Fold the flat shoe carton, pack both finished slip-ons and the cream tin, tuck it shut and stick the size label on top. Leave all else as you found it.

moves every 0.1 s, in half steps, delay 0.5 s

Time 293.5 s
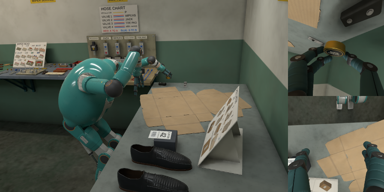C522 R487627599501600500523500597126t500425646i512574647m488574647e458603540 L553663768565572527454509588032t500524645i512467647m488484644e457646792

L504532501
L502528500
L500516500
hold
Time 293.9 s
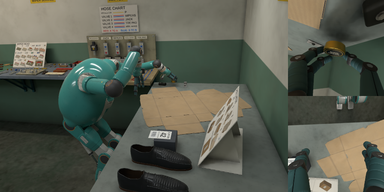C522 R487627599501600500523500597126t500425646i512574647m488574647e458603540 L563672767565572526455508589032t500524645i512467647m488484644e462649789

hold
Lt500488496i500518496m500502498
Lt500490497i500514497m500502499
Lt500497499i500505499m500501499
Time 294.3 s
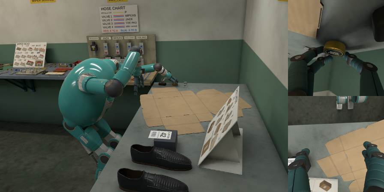C522 R487627599501600500522500597126t500425646i512574647m488574647e458603540 L564678767565571526455508589032t500524645i512466647m488484645e461651788

Lt500501500i500499500m500499500
Lt500502500i500498500m500498500
L500498500t500503500i500497500m500496500
L495480497t500504500i500496500m500495500
L489458493t500514500i500488500m500481502
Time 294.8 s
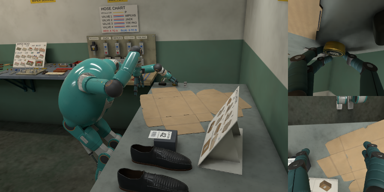C522 R487627599501600500523500597126t500425646i512574647m488574647e458603540 L564678767565571526455509589032t500524645i512466647m488484644e461651788

L484442488t500519500i500485500m500476502
L479432487i500490500m500479502e504478507
L470424480i500497499m500487500
L464422477t500503500i500503500
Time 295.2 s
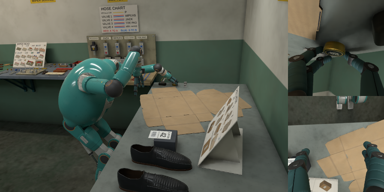C522 R487627599501600500523500597126t500425646i512574647m488574647e458603540 L563677767565572526455508589039t500527645i512463647m488481644e461650789

L470438480500500500500i500504500
L481458487m500499500
L491478494
hold
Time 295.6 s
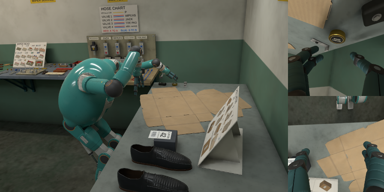C522 R487627599501600500523500597126t500425646i512574647m488574647e458603540 L558662763565571526455509589074t500545645i512451647m488458647e462645790

Li500501500
hold
hold
hold
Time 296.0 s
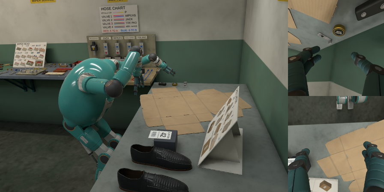C522 R487627599501600500523500597126t500425646i512574647m488574647e458603540 L553652761565571526455509589075t500546645i512454647m488455646e463641791

hold
L502500499
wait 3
R502502500
R512506503503498497500
R529514507507494489500
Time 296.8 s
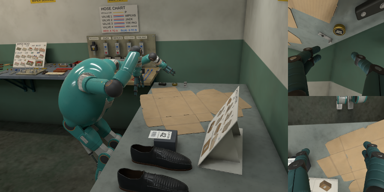C522 R487627599501600500523500597126t500425646i512574647m488574647e458603540 L553652760565571526455509589074t500546645i512455647m488455646e464640791

R549520510513492482500e504534499
R569528511514490477500e506548499
R587534507513486470500e502550499 L500500500
R598534501513486462500e495558495
R603536490510486457500e493568496
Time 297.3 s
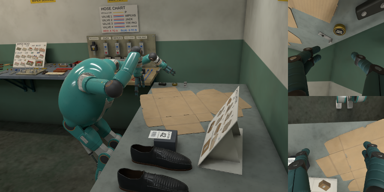C522 R491629600504600502520497598126t500425646i512574647m488574647e458605540 L553652760565571526455509589074t500546645i512455647m488455646e464640791

R606534479505486454500e488572497
R603532465497488452500e483572496
R591530454491490454500e478568497
R577528447487494460500e474562496
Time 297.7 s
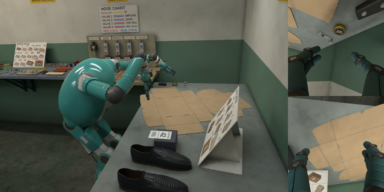C522 R509636602525596514509484598126t500425646i512574647m488574647e459616540 L553652760565571526455509589074t500546645i512455647m488455646e464641791

R563524445484496463500e474554498
R547520452484498471500e478544499
R532514462486498480500e484532500
R518508478491500487500e490520500
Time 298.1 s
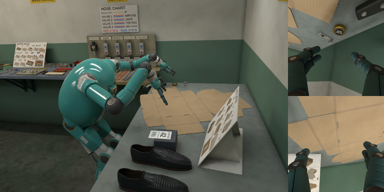C522 R530642595550585516496484599126t500425646i512574647m488574647e457628539 L553652760565571526455509589074t500546645i512455647m488455646e464641791

R506502491
hold
hold
hold
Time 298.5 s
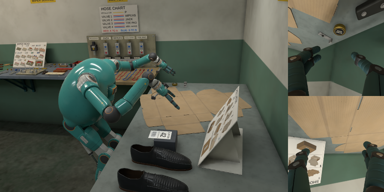C522 R542647584568573509490496599126t500425646i512574647m488574647e452640539 L553652760565571526455509589074t500546645i512455647m488455646e464640791

R519510496t500503500i500497500m500497500 L507506489500504500500t500497500i500503500m500503500
R541520493500500502500t500509500i500491500m500491500 L512514476501510502500t500496500
R553526492t500512500i500488500m500488500 L521520464503514503500t500488499i500509499m500509499
R556526491500500502500t500511500i500489500m500489500 L526524453503518503500t500494500i500506500m500507500
R558528491t500508499i500489499m500489499 L529528447503522505500t500488500i500512500m500512500
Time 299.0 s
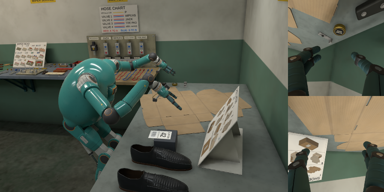C522 R544647582570571507490500600126t500425646i512574647m488574647e450642539 L553652760565571526455509589074t500546645i512455647m488455646e464641791

R558526489500500502500t500506500i500489500m500489500 L532530444503522505500t500497500i500503500m500503500
R558526489t500505500i500489500m500489500 L533532442503522505500t500488498i500509499m500508499
R558526489498500501500t500506500i500488500m500488500 L532532444503522505500t500495500i500505500m500505500
R558528489498500501500t500507500i500489500m500489500 L529534449503520503500t500489500i500512500m500511500
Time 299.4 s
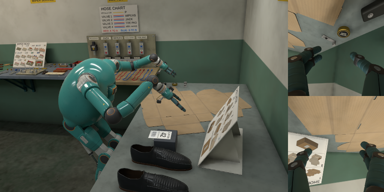C522 R551651581569572507490500600115t500433646i512565647m488565647e454643542 L556655756566572523460507592066t500541645i512458647m488459646e466640790

R558528489500502502500t500508500i500488500m500488500 L526536459501518502500t500490501i500511501m500510501e521526474
R560532492500502502500t500509500i500488500m500488500 L522538470501514502500t500489500i500512500m500511500
R560536492500500502500t500509500i500488500m500488500 L517536481500508502500t500496500i500506500m500510500
R549542493t500509500i500488500m500488500 L514536491500504500500t500496500i500506500m500505500
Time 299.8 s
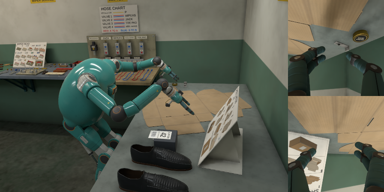C522 R565658578568573507490500599090t500443646i512550647m488550647e463643549 L564662741566574513478502597044t500530644i512468646m488469646e476643784

R534546496t500509500i500488500m500488500 L511536497t500500501i500501500m500501500
R521546499t500511500i500488500m500488500 L504528501t500494498i500505498m500503499
R512538501t500512500i500487500m500487500 L502520500t500499500i500502500m500502500
R506528499t500512500i500494500m500494500 L500516500t500495498i500504499m500504499
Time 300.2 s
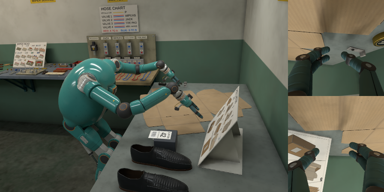C522 R577664576566575507490500600070t500451646i512538647m488538647e469642556 L569669733565575507489500599024t500519645i512479647m488479646e479647780

R502520500t500513500i500494500m500494500 L500512502t500492497i500506498m500506498
R500510500t500513500 L500514502t500490496i500507498m500507497
Rt500503499i500497499m500497499 Lt500504502i500498502m500498501
Rt500509497i500491497m500491497
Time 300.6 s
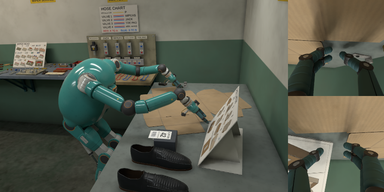C522 R585674575565575507489500599045t500462646i512524647m488524647e473642563 L571676732565575506491500600015t500516645i512484646m488484646e478650778

Rt500515494i500486495m500487495 Li500496503
R500504498t500517493i500486495m500487495 Li500496503
Rt500510496i500492497m500492497 L497512503i500496503
R496500501t500493505i500510504m500510504 L493510496i500495503
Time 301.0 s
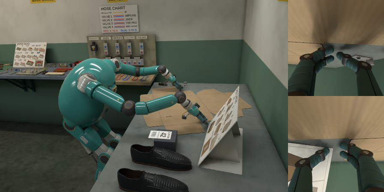C522 R586678575566575507490500599021t500478646i512517647m488516647e474644564 L571678732566575506491501600002t500508642i512488645m488490644e478651778

R490498500 L488506489i500495503
R486498499 L486502482
R484502500i500507502 L486500482i500493502
R472504497500504502500i500506501 L485500484500502502500i500494502
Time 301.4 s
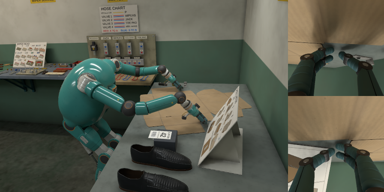C522 R585679575566575507490500599000t500492641i512505643m488505643e473644564 L571677732566575506491501600011t500515645i512488645m488486646e478651778

R452504493500506502500t500499500i500505501 L485502486500504502500
R433506488500508502500i500504501 L481502487500506500500
R419508484501508502500 L475502484500508500500
R414508483501510502500 L470504480501512502500i500498500
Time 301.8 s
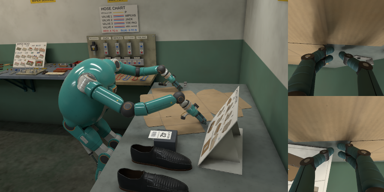C522 R583678575566575507490500599010t500485646i512512646m488514646e471645561 L569677730566575506490500600012t500515645i512486647m488486646e479651778

R414510483500510502500i500501501 L468504478501512502500
R411510485500510502500i500500501 L464504477500512500500i500499500
R411512485499510504500 L465504475500514500500i500498500
R412512483499510504500i500500501 L465504475500514502500
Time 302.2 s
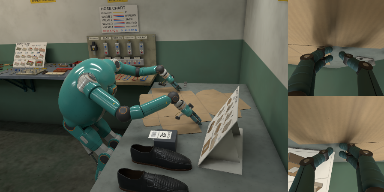C522 R572678573566575503495500600014t500484646i512516646m488514647e461650551 L565677726566575504494500600014t500515645i512483648m488486646e477651779

R412512483499510504500 L465504475500512502500
R414512483499510504500 L465504475502512500500
R414514483501512504500 L467504475502514500500
R412514483501512504500 L468504478500512502500
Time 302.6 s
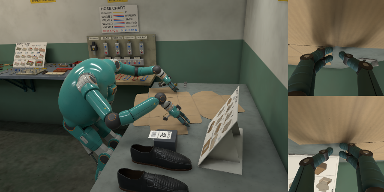C522 R555677570567575499502500600014t500484646i512516647m488514647e450653544 L559677722566575499502500600013t500515645i512485647m488486646e475651780

R410514482499510504500e426496476 L468504480500510502500i500496502
R412516481499510504500i500499500 L474504481500510502500
R416516482499510504500i500498500 L479504485501508502500i500496502
R433516486499508506500i500496499 L484504488502506500500
